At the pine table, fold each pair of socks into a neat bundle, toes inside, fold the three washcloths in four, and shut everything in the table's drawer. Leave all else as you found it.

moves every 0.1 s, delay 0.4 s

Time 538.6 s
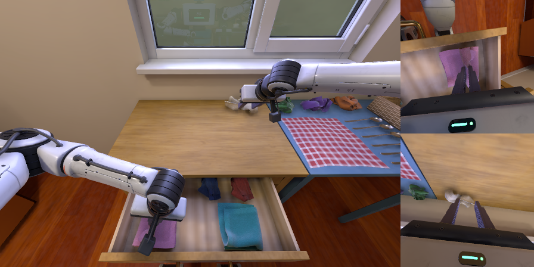C545 R549585376500574567400500500046e605518284 L461633280466594500406466502009e410557293 E500545

L506506500500500504500e520499504
L503503500
R500499500 L501501500500501501500
hold
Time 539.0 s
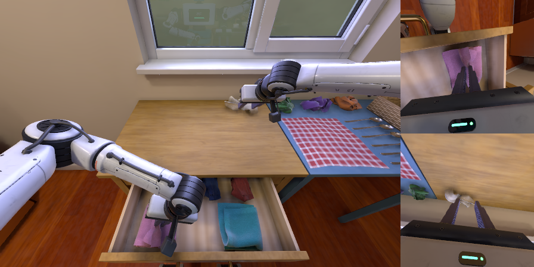C545 R548585376500574567400500500046e605518284 L464637280456590500410456502009e423555298 E500545

L500500500500500500500
L500500500500500499510
L498498500500500498500
L496497500500500496512
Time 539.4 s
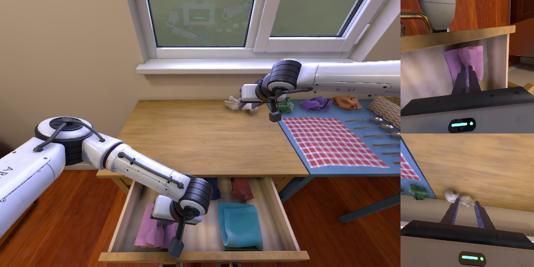C545 R549584376500574567400500500046e605518284 L466638280453588501412453502009e429554299 E500545

L494497500499500494500
L493497500499500494526
L494497500500499493500
L494497500500500492516
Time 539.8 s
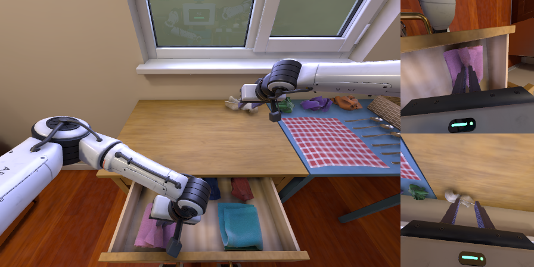C545 R548584376500574567400500500046e605518284 L465637280455589501411455502009e427554299 E500545

L495498499500500492500
L495499500500500491505
L496500500499500490500
L497501500500500490500
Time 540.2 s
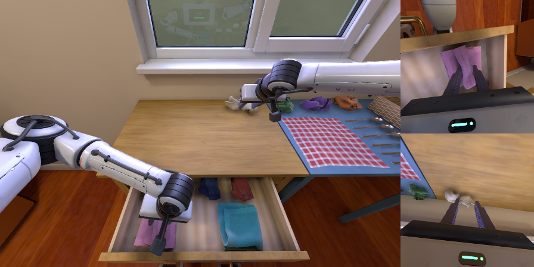C545 R548584376500574567400500500046e605518284 L462636280465594500406465502045e418552297 E500545

L497503500500500490500
L498505500500500489500
L500505500500500490500
L503504499500500492503
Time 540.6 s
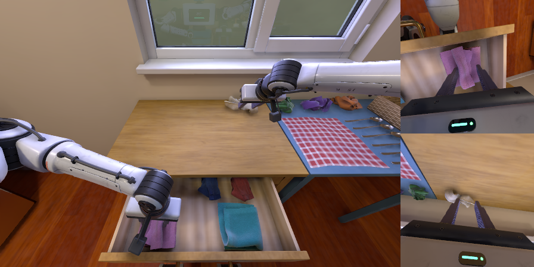C545 R549584376500574567400500500046e605518284 L460636280479598500402479502056e405550293 E500545

L509503500500500494500
L516502502e510501507
L523501502500500498500
L527501502
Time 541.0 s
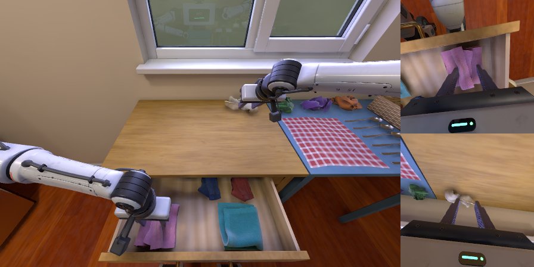C545 R549584376500574567400500500046e605518284 L460638280494600500400494502056e393550286 E500545

L528501501
L527500501500500499500
L526499501
L526500501
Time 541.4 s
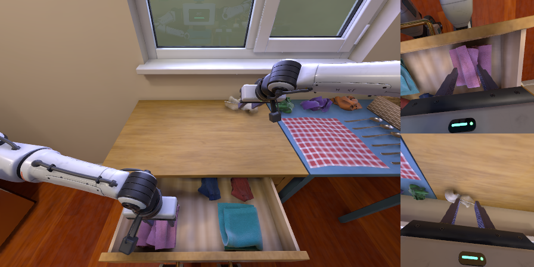C545 R548584376500574567400500500046e605518284 L468639280499600500400499502059e395551287 E500545

L525500501e525503510
L523499501e522500509
L516496501
L510492501500499500500
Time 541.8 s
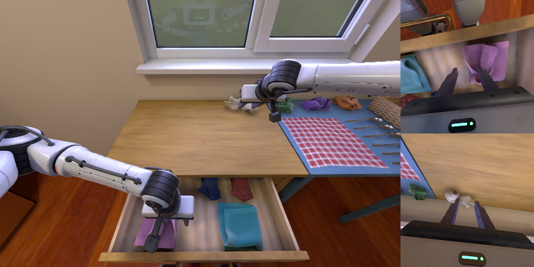C545 R549584376500574567400500500046e605518284 L480639281500600500400500502059e406554293 E500545

L507485502
L505477503500499500500
L503474503
L502475503
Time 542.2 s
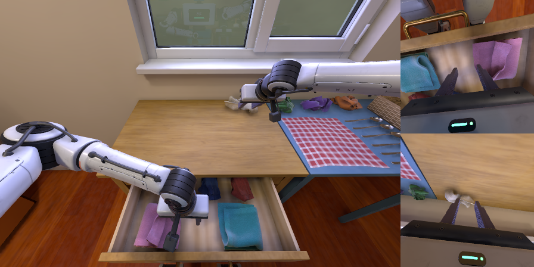C545 R548584376500574567400500500046e605518284 L488637281500600500400500502059e416555296 E500545

L500478504
L498481504500499500497
L496482504
L494482504
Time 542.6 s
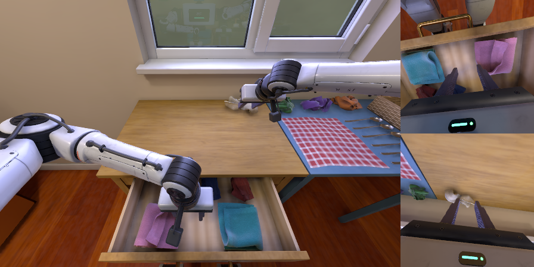C545 R548584376500574567400500500046e605518284 L490627282500600500400500501059e418551298 E500545

L492484504
L491484505
L490485505e488488497
L489486505e487489496
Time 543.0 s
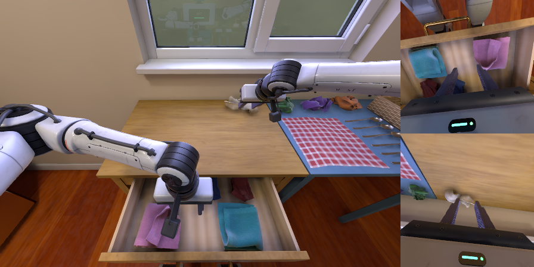C545 R548584376500574567400500500046e605518284 L489618284500600500400500500059e416546298 E500545

L488487505e486491495
L487488504e488491495
L487489505
L488489505
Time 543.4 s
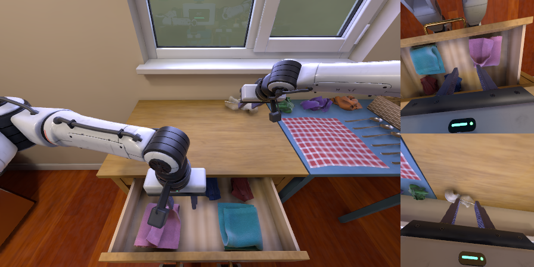C545 R549584376500574567400500500046e605518284 L485612286500600500400500500056e411541297 E500545

L487490505
L487491504
L488492504
L488493504
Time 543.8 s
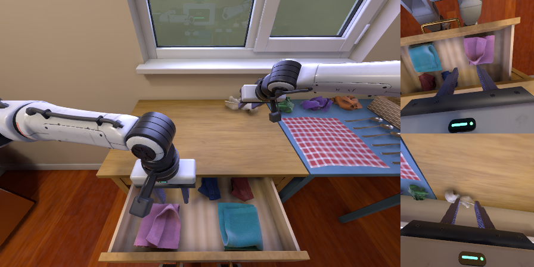C545 R548584376500574567400500500046e605518284 L479606288500600500400500500056e405537294 E500545

L489494504
L491495503
L495497501
L498499500
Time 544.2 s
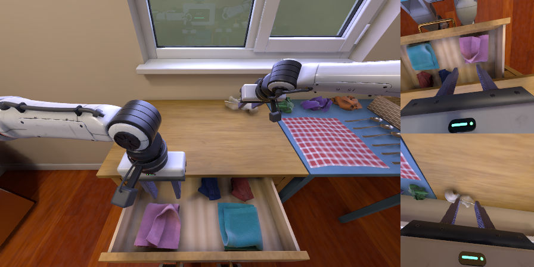C545 R548584376500574567400500500046e605518284 L474602290500600500400500500056e399535291 E500545

hold
hold
L496504498500500499494
L491508496500500498487
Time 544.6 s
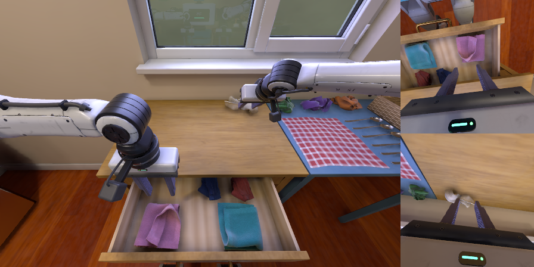C545 R549584376500574567400500500046e605518284 L471600291500600500400500500056e396534289 E500545

L489510495
L488510495500500498480
L488512494500500498500
L488513493500500498492
L487514493500500497500
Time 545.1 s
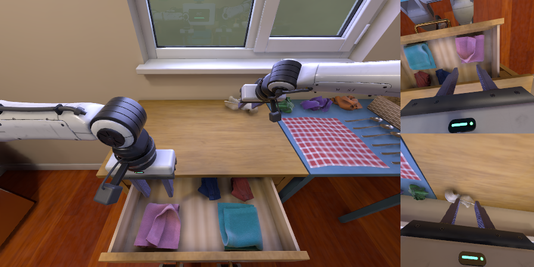C545 R548584376500574567400500500046e605518284 L469602290502600500400502500056e393535287 E500545

L487515494500501497491
L488517494500500498500
L489518493500500497491
L489519493500500497500
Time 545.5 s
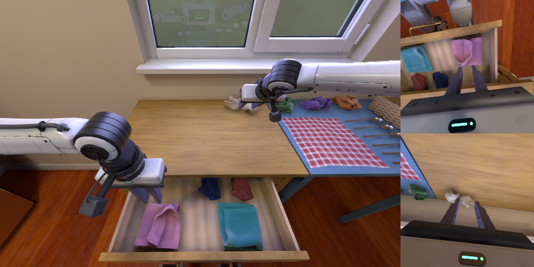C545 R549584376500574567400500500046e605518284 L463607287504600500400504500028e386539281 E500545

L489520493500500497490
L490521494500500497500
L490522494500500497500
L491525494
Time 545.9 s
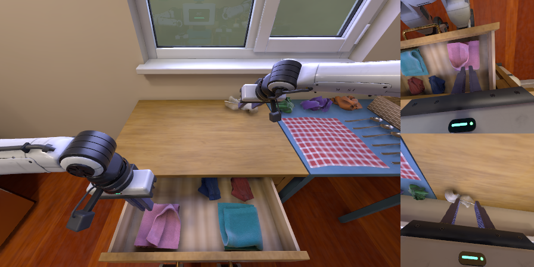C545 R548584376500574567400500500046e605518284 L458615285509600500400509500010e378543272 E500545

L492527494e496506491
L493527495
L496524496
L508518498
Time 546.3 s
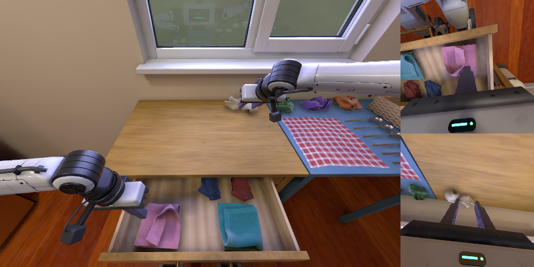C545 R549584376500574567400500500046e605518284 L453624282514599500401514500000e372546263 E500545

L521511499
L528505500
L529501500
L529500500e524510526
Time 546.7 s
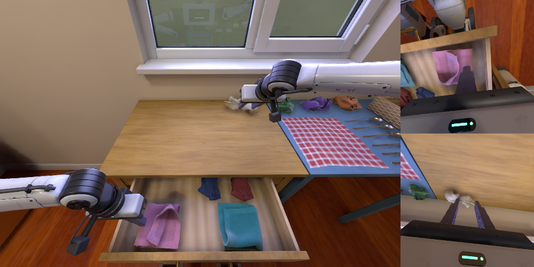C545 R549584376500574567400500500046e605518284 L450636279514599500401514501000e371550260 E500545

L530500500e526508526
L531499500
L531499500
L529499500
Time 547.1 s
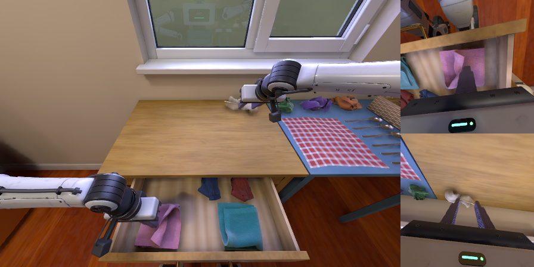C545 R548584376500574567400500500046e605518284 L461639279514599500401514500000e379556271 E500545

L526497500
L523491500500500501500
L519484501500500503500
L512478503500500504500
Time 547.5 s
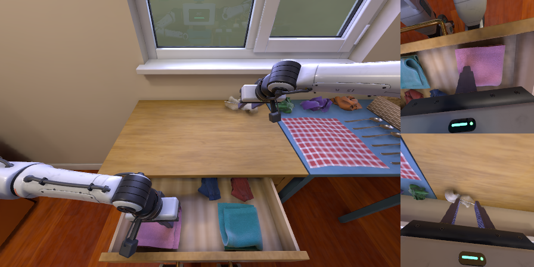C545 R549585376500574567400500500046e605518284 L475639279514599500401514500000e392561281 E500545

L506476503500500504510
L502476503500500503509e509485510
L499477503500500502514e505482508
L498478504500501502500e503484506
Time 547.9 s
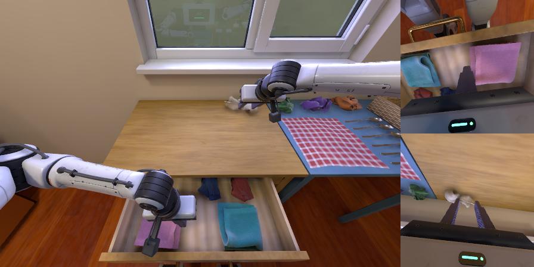C545 R549585376500574567400500500046e605518284 L485635279511599500401511500000e403562289 E500545

L498478505500501502509
L498479505500500502500
L497480505500500502504
L496481505500500502500
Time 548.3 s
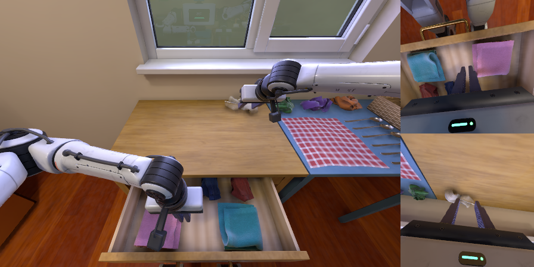C545 R548584376500574567400500500046e605518284 L487624281507600500400507500010e408555293 E500545

L495481505500500502504
L495482505
L495484505500500502503
L494485505
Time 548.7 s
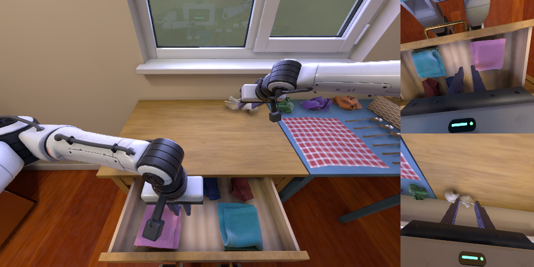C545 R548584376500574567400500500046e605518284 L486615283504600500400504501023e409550295 E500545

L495487504
L497492502500500501500
hold
L500500500
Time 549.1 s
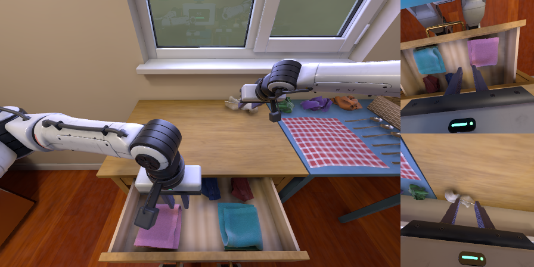C545 R549584376500574567400500500046e605518284 L483607285501600500400501501030e409545295 E500545

hold
R500500501500500499500 L499500501
R499501504501499497500 L496496504502501499500
R497502507501497495497 L493490508505503498500
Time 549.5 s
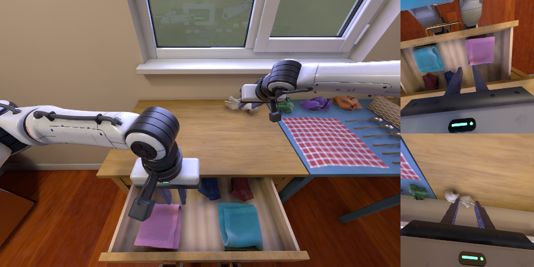C545 R549584376500574567400500500046e605518284 L482603286500600500400500501030e408542295 E500545

R496503509501495494500 L490487511508504497500
R495503510502494493500 L489486513509505497500
R495503511502494492500 L488485515509506496500
R495504513502493491500 L488483516510506496500
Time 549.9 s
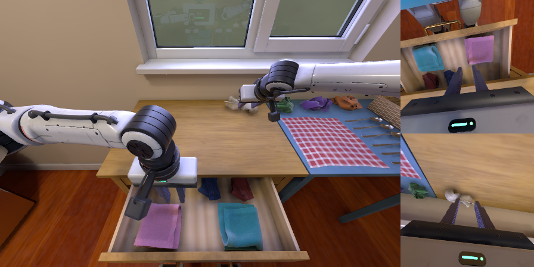C545 R548585377501574568400503499046e604518284 L481602287501600502400501502030e407542295 E500545

R495505514502492491497 L487483518511506496500
R495505514503492490495 L488483519512506496500
R495505515503492490500 L489484519512507496500
R494506515503492490500 L490485520512507496500
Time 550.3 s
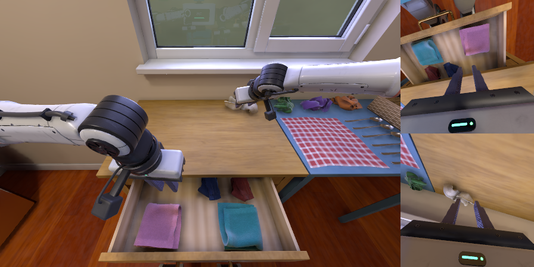C545 R546586382504572569402514490043e600518287 L476595293507598516401506511030e398539291 E500545

R495506516503492489500 L492488522513507495500
R495506516503492489500 L494490522513507495500
R495507516502493491500 L494491522513507495500
R495508516501494493497 L496492523513508495500
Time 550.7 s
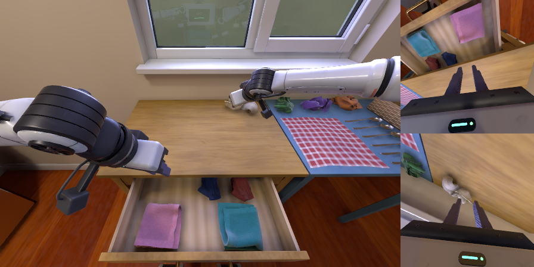C545 R544588388505569573407530479038e594519291 L471588302516593532403509522030e387536283 E500545

R495508515502495494500 L496493524513508495500
R495508515502496494500 L496493524514507494500
R495509515502496494500 L497493522514507494500
R495509515502495494500 L498494521513507495500
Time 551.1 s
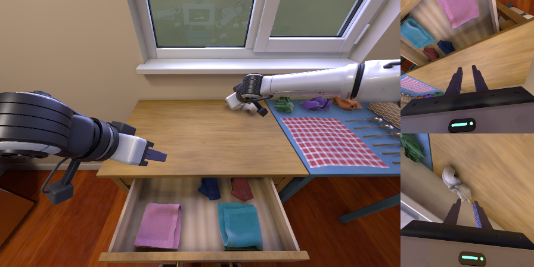C545 R542592396507565575415544470038e588521295 L468583312527584547407511535030e377538272 E500545

R496509514501495494500 L498495521513507496500
R497509514501496495500 L498495521512507496500
R496509512502496495500 L499495519511506495500
R497509512502496495500 L499495518511505495500
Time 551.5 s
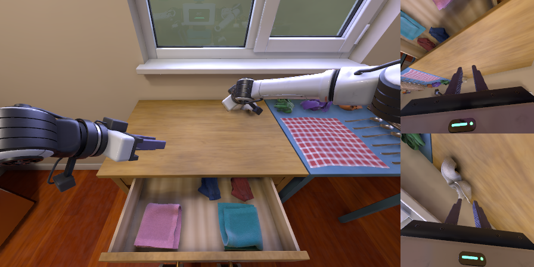C545 R539595402508562578422553466035e581525297 L466580322540570559412509547030e370541260 E500545

R497507511501497496500 L500496517510505496500
R497507510501497496500 L500497516509505497500e498499495
R498506509501497496500 L500497514508505497500
R499506507501498497500 L501497512507504497500
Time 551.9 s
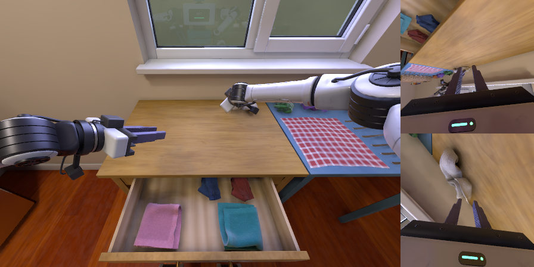C545 R538599408508560579429560461035e576529299 L466578331550556566418505557030e366543251 E500545

hold
R499501501500499500500 L500500502
hold
R500500500500500500500 L500500500
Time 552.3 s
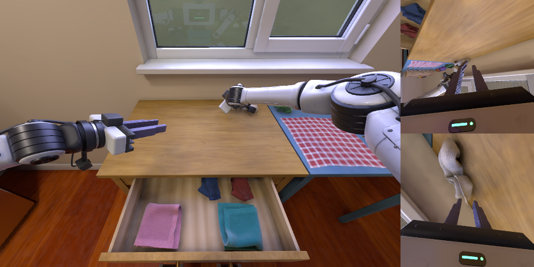C545 R537602413508559580435564459035e571533301 L466577337558544569423501564030e365543249 E500545

hold
R500503504
R501506508
R501508512
R501508514
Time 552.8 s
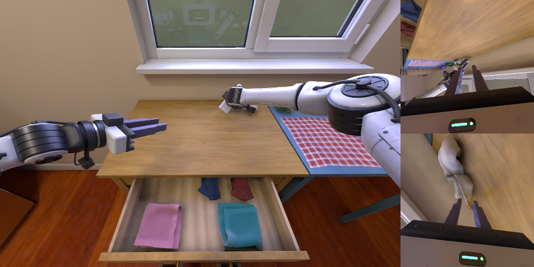C545 R537603413507559581436565459035e570534301 L466577339559543569424501565030e365544249 E500545

R501510514
R502510514
R502510511500501500500e475517499
R501507509e474514497
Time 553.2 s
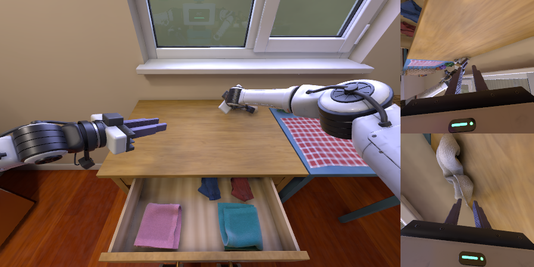C545 R537605416507559581436565459035e566537301 L466577339559543569424501565030e365544249 E500545

R499500507e482509497
Re494503498
hold
R500500500500500500490
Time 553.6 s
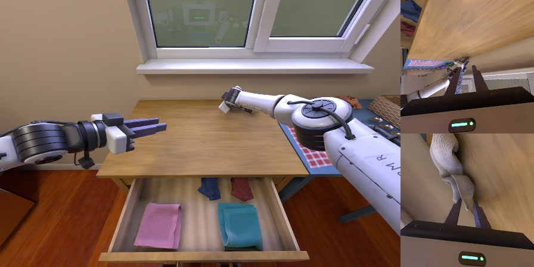C545 R538610422508559580435564459035e557546301 L466577338558543569424501564030e365544249 E500545

hold
hold
hold
hold
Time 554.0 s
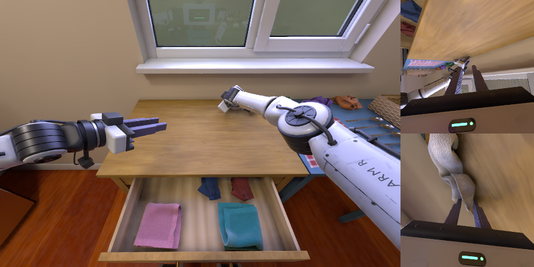C545 R537609424508559580435565459035e552547301 L466576338559543569424501565030e365544249 E500545

hold
R500500500500500500492
hold
hold
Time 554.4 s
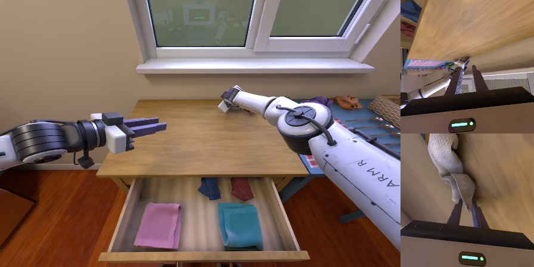C545 R537610424508559580435565459025e552548301 L466576338559543569424501565030e365544249 E500545

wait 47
R500500500500500500492
hold
hold
hold
hold
hold
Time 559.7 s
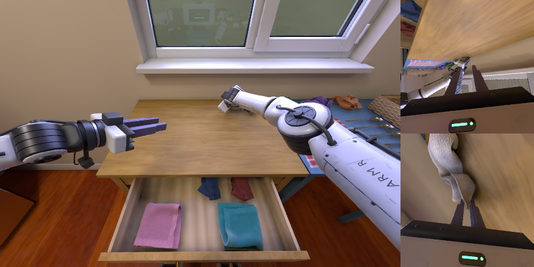C545 R537610424508559580435565459017e552548301 L466576338559543569424501565030e365544249 E500545

R500500500500500500495
hold
hold
hold
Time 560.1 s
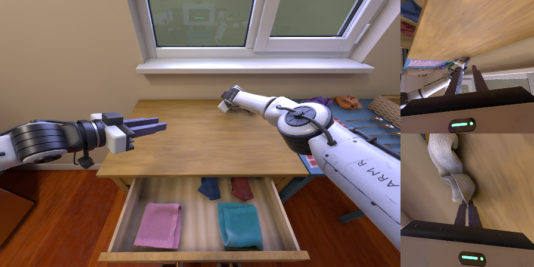C545 R537610424508559580435565459008e552548301 L466576338559543569424501565030e365544249 E500545

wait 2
R499494495500500502500
R498488489500501504500e528472504
R498484486500502505500e531475502
R496483486501502506500e528478500
R496481485501502507500e527478498
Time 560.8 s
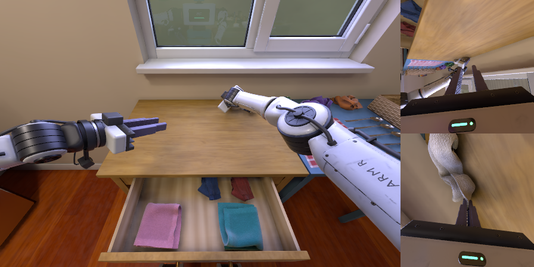C545 R537609423508559580435564459003e552548300 L466576338559543569424501565030e365544249 E500545

R497479484500502507500e524477497
R497478484499504508500
R496478484499506510500
R496477484500507511500
